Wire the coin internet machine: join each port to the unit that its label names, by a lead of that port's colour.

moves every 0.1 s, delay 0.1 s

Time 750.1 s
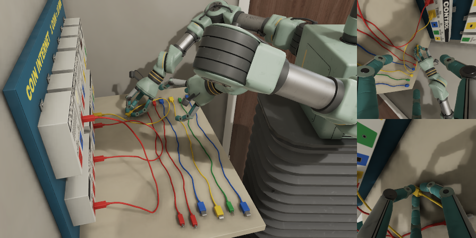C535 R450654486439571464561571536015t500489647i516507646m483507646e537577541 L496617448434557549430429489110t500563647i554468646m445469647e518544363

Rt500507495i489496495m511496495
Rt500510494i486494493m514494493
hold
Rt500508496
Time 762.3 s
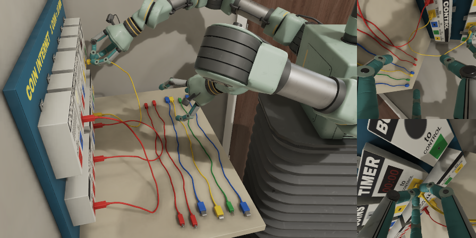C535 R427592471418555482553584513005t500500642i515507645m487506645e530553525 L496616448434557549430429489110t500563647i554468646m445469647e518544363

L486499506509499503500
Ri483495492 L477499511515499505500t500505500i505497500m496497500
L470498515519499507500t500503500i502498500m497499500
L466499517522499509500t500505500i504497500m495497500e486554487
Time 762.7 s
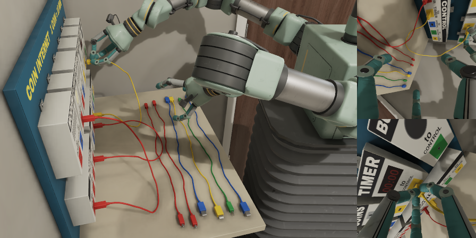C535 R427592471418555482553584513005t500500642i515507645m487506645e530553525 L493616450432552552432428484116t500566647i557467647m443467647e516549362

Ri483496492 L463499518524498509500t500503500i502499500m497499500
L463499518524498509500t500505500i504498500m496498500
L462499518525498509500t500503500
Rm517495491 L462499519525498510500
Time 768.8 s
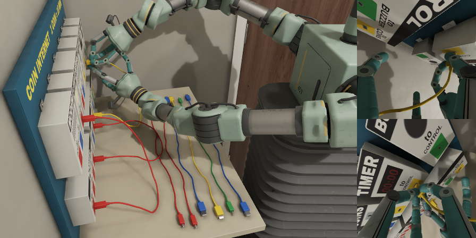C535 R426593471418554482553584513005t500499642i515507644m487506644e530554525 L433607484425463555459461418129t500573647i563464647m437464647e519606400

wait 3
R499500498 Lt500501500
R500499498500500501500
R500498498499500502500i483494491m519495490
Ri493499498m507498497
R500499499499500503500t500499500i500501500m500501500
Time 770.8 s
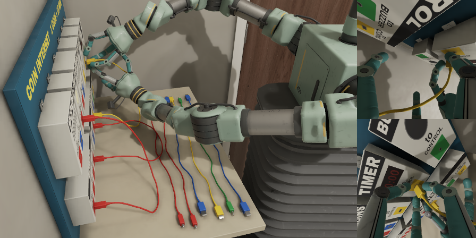C535 R426592471416550481549586512030t500478646i520511647m480511646e530555527 L432607484425463555459460418129t500573647i563464647m437464647e519606400

R516499502
R518503503499499502500t500504500i496498500m504498500
R516506503499500503500
R512506501t500504500i496498500m504498500
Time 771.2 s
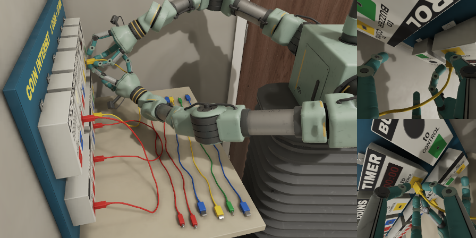C535 R430592472415549479547587512028t500478646i519511647m481511647e532556530 L432607484425463555459460418130t500574646i563464647m437464647e519606400

R507505500499500503500t500504500i495498500m504498500
Rt500504500i495498500m504498500
R502501499500500503500t500504500i495497500m504498500
R501501498499500504500t500504500i495497500m504497500 Lt500499500
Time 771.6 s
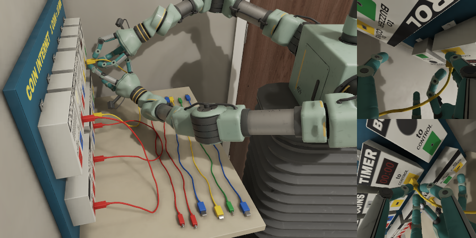C535 R432594472414546479545589511017t500484646i514508647m486508647e534559533 L433607484425463555459460418130t500574646i563464647m437464647e519606400

R501501499499500507500t500504500i495497500m504497500
R501500499498500510500t500504500i495497500m505497500
R500499499497500512500t500504501i495497500m505498500
R500499499497500512500t500505500i495496499m505498500
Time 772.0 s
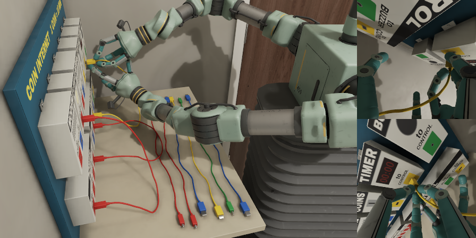C535 R432595472411541478540591510006t500488646i509506647m490505647e534562535 L432607484425463555459460418129t500573646i563464647m437464647e519606400

Rt500499500i499498499m505497500
Rt500503498i495496497m503498498 Lt500501500
Rt500511495i486491492m512493493
Rt500517491i479487485m519489486
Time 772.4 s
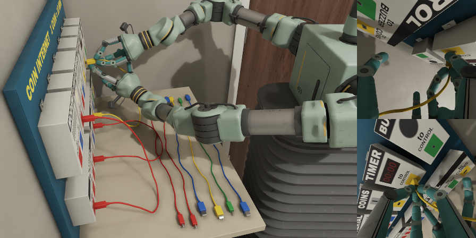C535 R432595473408532477531595507003t500489647i508505648m493504648e534569537 L433607485425463555459460418129t500573646i563464647m437464647e519606400

Rt500519489i476485482m523487483
Rt500519489
hold
L503500498
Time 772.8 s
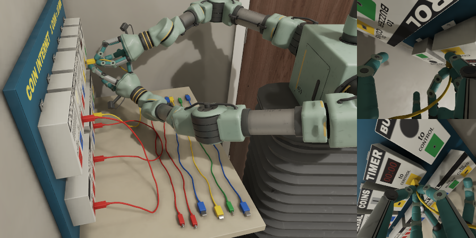C535 R432594472408531477530595507001t500491647i507505647m494503647e534569537 L433607484425463555459460418129t500573647i563464647m437464647e519606400

R498499499 L505503496
R497499500 L510507493e498504493
R495499500e496497495 L515510488e495506484
R492499499 L523512482
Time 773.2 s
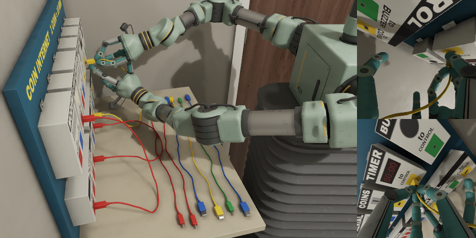C535 R432594472408531477530595507001t500491647i507505647m494504647e534569537 L433608484425463555459460418129t500573647i563464647m437464647e519607399

R491498499 L531513476
R489499498 L537513470
R488500499 L542512467
R487501499 L541511467
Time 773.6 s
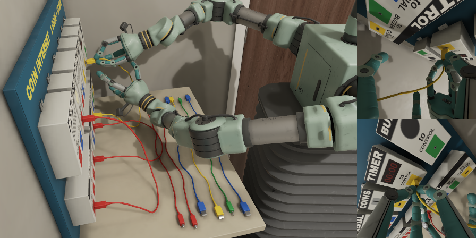C535 R432594473408531477530595507000t500492646i507505647m494503647e534568536 L442612479425463555459460418129t500573647i563464647m437464647e517609388

R486501499 L539510469e501515458
L529508476e501509470
L517505485
hold
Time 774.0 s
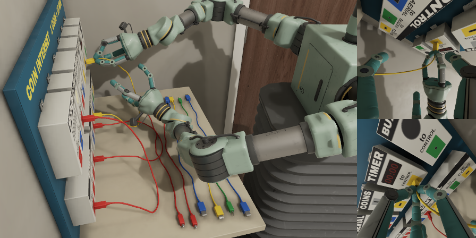C535 R431594472408531477530595507000t500492646i508505647m494503646e534568536 L454615470425463555459460418129t500573647i563464647m437464647e517614373

hold
hold
hold
hold
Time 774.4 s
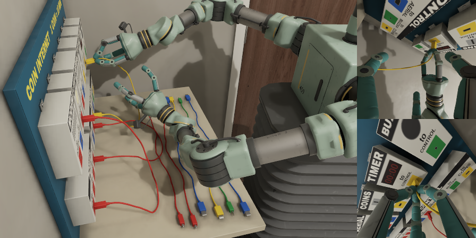C535 R431594473408531476530595507000t500492646i507505647m494503646e533568535 L456615468425463555459460418129t500573647i563464647m437464647e517614371

hold
L499500499
L498501499
hold
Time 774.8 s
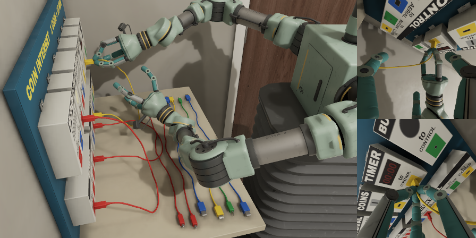C535 R430594472408531477530595507000t500493646i507505647m493503646e533568535 L456616468425463555459460418129t500573647i563464647m437464647e517614371

hold
hold
R495498499 L505498494496498499500t500498500i499501500
R500498499t500516490i477485483m522488484 L511496488492496498500t500497501i497502501m502501501
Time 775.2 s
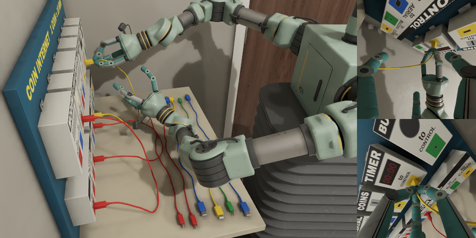C535 R430594472408531477530595507000t500493646i507505647m493503646e533568535 L455616468425463555459460418129t500573647i563464647m437464647e517614372

R501498499t500510494i484489489m515492490 L519493480486494496500t500491502i489507502m510506502
Rt500498498i498498496m501500497 L526491474482493496500t500496500i496502500m503501499
R502498499t500490500i508503499m491505500 L531489471479493495500i498501499m501500499
R503497499t500488501i509505500m489507501 L534489470477492495500t500497499i499500499m500500499e495474467
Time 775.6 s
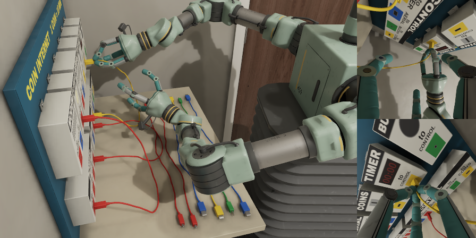C535 R430595472408531477530595507002t500491645i508506646m493504645e533568536 L460615462421473555462451421116t500567647i556468648m443467648e516612365

R506496500t500489502i510504501m489506502 L536489469476492494500t500499499i497501499m502502499e495472472
R509496501t500496501i505502501m495503501 L536489470476492494500t500494500i496502500m506504500
R512496501i501500500m499501500 L536490470476492494500t500497500i496502500m503502500
R514496501 L533490471477492494500t500493500i496503500m504502500
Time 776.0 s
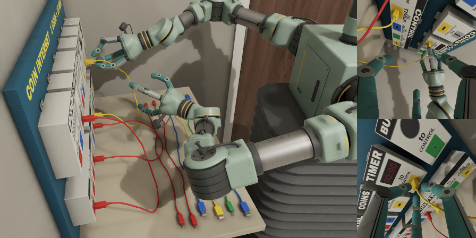C535 R432594472408531478530595507024t500480647i517510646m483510647e534568537 L470613454415491552465435432109t500563647i553469647m445469647e515604355

R514493502501500497500 L528493472480492493500t500493500i496503500m504502500
R515490502502500493500 L523494473483492492500t500495500i496503500m507504500
R518485503503500488500 L521496472484491490500t500494500i496502500m504502500
R523482503504501485500 L521496469483490488500t500496500i496502500m504502500e499492496
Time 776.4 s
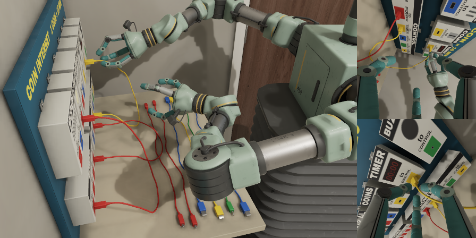C535 R435593473409534478533594508023t500480647i517509646m483510647e536566538 L478611445411508545465425444096t500556647i549472647m451472647e514600351

R529479505504502482500 L522497466482489486500t500494500i496502500m504502500e499493500
R534479506505503481500 L523497465482488485500t500497500i496502500e498494504
R539482508504506481500 L523497464481487484500t500499500i496503500m504502500
R543487508503510482500 L523497465481487484500t500496500i496503500m504502500e496490512
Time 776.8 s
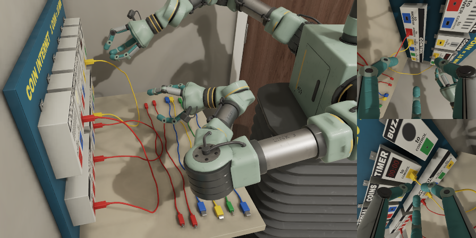C535 R444588475416550481549586511023t500480647i517509646m483510647e540554538 L484611435409527532460421453086t500550647i544474647m455474647e514598351

R546493509502514485500 L523496466481487484500i496502500m504502500e492464512
R546497510501517488500 L523496467481488484500t500495500i496502500m504503500e491430512
R544501510501519492500 L523496466481487485500t500495500i496502500m504503500e494403512
R541503510501520494500 L523496463480486484500t500495500i496502500m504503500e502393513
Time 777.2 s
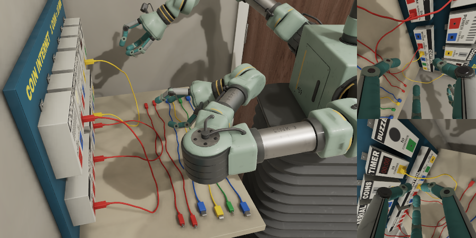C535 R457586479423563493563578505023t500480647i517509646m483510647e545543538 L490611425413547514452421463076t500546647i540477647m459476647e512590354

R538508509501521496500 L522498461481484484500t500495500i496502500m504502500e508405513
R536512509500522496500 L520501461483482485500t500495500i496502500m505502500e511426514
R533517508500522496500 L516505463487479487500t500495500i496503500m505502500e511448515
R529522509499522496500 L511509467491476489500t500495500i496503500m505503500
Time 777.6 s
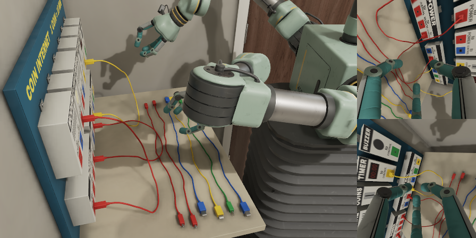C535 R468589482426567510566575491023t500480647i517509646m483510647e548536536 L497611414420560491445422470065t500539647i535480647m464479647e513560358

R526527510499521495500 L506512470496474492500t500495500i496503500m505503500
R522530511499521495500 L502514472499473493500t500495500i495502500m505503500
R518532513499521495500e484503486 L500515471501473493500t500495500i495502500m505503500
R515534514498521495500e480514490 L500515469503473493500t500495500i495502500m505503500
